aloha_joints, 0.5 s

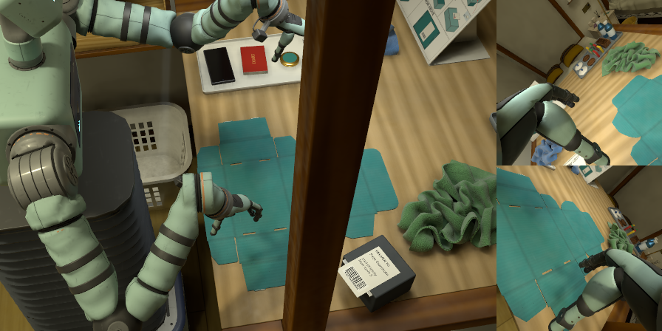R joints 17 43 -10 135 81 -117 62, 385 -230 934, -10 -3 -99, 93 34 -10, 81, tips 13 -10 103, 18 89 104, 3 90 105. L joints 75 8 -14 86 76 -152 97, 573 39 1148, 0 0 -100, -100 0 0, 81, tips 13 10 103, 18 -89 104, 3 -90 105. Torso joints 274. Base. Camera 309 -953 2082, 9 60 -79, 99 -17 -1
[1.312, 0.142, -0.237, 1.496, 1.326, -2.647, 1.691, 1.00, 0.013, 0.010, 0.103, 0.018, -0.089, 0.104, 0.003, -0.090, 0.105, 0.293, 0.755, -0.179, 2.348, 1.417, -2.034, 1.089, 1.00, 0.013, -0.010, 0.103, 0.018, 0.089, 0.104, 0.003, 0.090, 0.105, 0.274, 0.000, 0.000, 0.000]

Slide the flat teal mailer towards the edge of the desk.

[1.038, 0.274, -0.294, 1.748, 1.373, -2.502, 1.507, 1.00, 0.013, 0.010, 0.103, 0.018, -0.089, 0.104, 0.003, -0.090, 0.105, 0.328, 0.732, -0.130, 2.172, 1.389, -1.943, 0.900, 1.00, 0.013, -0.010, 0.103, 0.018, 0.089, 0.104, 0.003, 0.090, 0.105, 0.275, 0.000, 0.000, 0.000]
